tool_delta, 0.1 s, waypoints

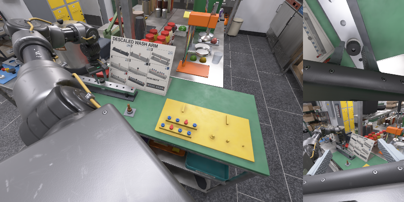R 203 50 108, -47 10 87, 86 -15 48, 110. L -311 541 648, 0 100 0, -81 0 -59, 41. Base. Head 50 49. Camera 631, 0 75 66, 100 0 0

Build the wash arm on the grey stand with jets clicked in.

R500500500 L500500501500500501460 B501500501 E496498
